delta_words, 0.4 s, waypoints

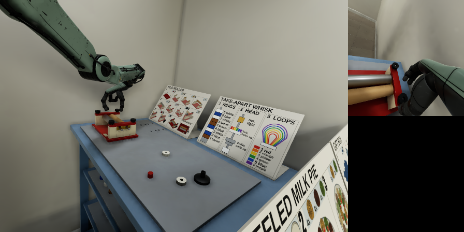R -331 255 1000, 0 100 0, -100 0 -1, 61, tips 9 12 148, 31 92 150, 8 93 150, -13 48 80. Base. Camera 370, 3 25 97, 99 -13 0

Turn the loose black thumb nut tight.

R left 33 away 2 tipaway 0 close 8t516509500i500499501m500500499r500500500 B500500500
